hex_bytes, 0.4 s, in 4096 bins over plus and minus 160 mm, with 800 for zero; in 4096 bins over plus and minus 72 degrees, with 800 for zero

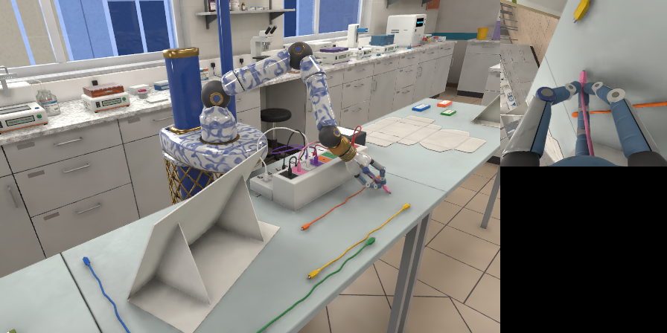R 431 556 1010, 72 69 -8, -61 68 42, 4, tips 0 -12 147, 7 5 147, -8 5 147. Base. Camera 593, -2 42 91, 100 4 0

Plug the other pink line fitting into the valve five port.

7896DE6CC7A882478AFBD800800800800800800800800800800800800
